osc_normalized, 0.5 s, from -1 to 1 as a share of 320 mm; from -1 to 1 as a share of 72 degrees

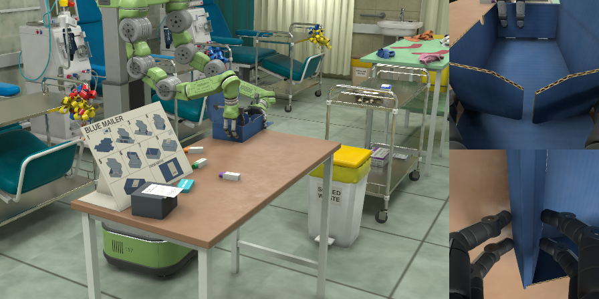R 557 -155 39, 1 23 -97, 1 97 23, 30, tips 18 -21 146, 18 26 147, -18 25 147, -18 -21 147. L 531 56 33, 0 -97 -25, -100 1 -1, 126, tips 19 90 136, 18 -85 140, -18 -84 141, -18 89 137. Base. Camera 1568 -2400 794, -41 86 -32, 90 43 0

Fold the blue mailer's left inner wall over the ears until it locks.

[0.000, -0.004, 0.003, 0.006, 0.001, 0.000, 0.69, 0.000, 0.030, -0.010, 0.000, -0.034, -0.013, 0.000, -0.038, -0.015, 0.000, 0.038, -0.015, 0.001, -0.001, 0.001, 0.000, 0.000, 0.000, -1.00, 0.000, 0.000, 0.000, 0.000, 0.002, 0.003, 0.000, 0.004, 0.000, 0.000, 0.000, 0.000, 0.000, 0.000, 0.000]
